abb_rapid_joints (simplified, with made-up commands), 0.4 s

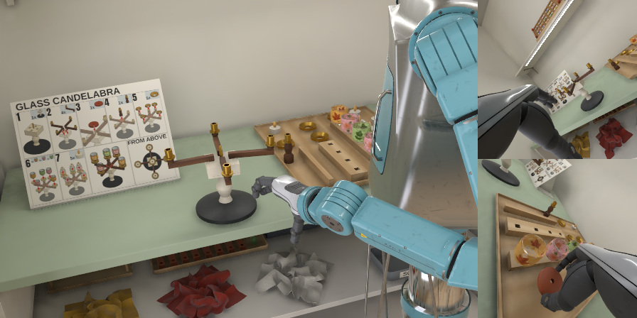R joints -64 -1 46 120 63 -34 -29, 41 -471 65, 0 0 -100, 90 -43 0, 32, tips 15 15 124, 15 80 125, 6 44 65. L joints -24 29 -13 133 45 -32 -28, 325 114 173, 39 -37 -84, -62 57 -54, 96, tips 15 12 123, 21 -106 124, 4 -106 125. Torso joints 419. Base. Camera 171 1050 763, 21 -87 -44, -98 -19 -8
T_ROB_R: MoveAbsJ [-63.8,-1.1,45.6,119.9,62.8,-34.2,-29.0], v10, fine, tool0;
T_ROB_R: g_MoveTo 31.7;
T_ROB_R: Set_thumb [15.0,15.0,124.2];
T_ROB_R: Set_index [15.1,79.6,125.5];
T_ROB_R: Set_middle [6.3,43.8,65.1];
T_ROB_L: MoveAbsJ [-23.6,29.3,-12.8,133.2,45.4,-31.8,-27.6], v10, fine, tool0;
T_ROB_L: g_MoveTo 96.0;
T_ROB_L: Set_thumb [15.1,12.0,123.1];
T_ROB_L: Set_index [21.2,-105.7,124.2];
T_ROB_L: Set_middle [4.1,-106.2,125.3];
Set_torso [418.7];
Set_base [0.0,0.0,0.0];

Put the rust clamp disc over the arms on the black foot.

T_ROB_R: MoveAbsJ [-62.4,4.6,53.9,134.5,54.8,-49.4,-9.2], v300, fine, tool0;
T_ROB_R: g_MoveTo 16.8;
T_ROB_R: Set_thumb [15.2,20.6,123.7];
T_ROB_R: Set_index [15.0,73.6,124.6];
T_ROB_R: Set_middle [6.3,43.8,64.9];
T_ROB_L: MoveAbsJ [-23.6,29.3,-12.9,133.2,45.3,-31.8,-27.6], v10, fine, tool0;
